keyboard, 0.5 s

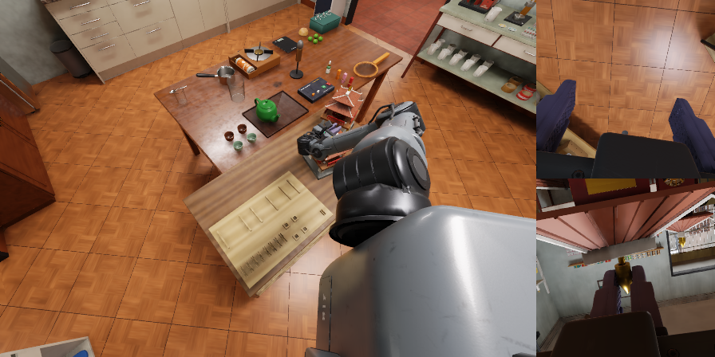R 308 721 679, 74 20 64, -65 -1 76, 14. L -244 744 -509, 0 100 0, 18 0 98, 94. Base. Head -80 60. Camera 1812, 0 87 50, 100 0 0

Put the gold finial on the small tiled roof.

R> f5 z15
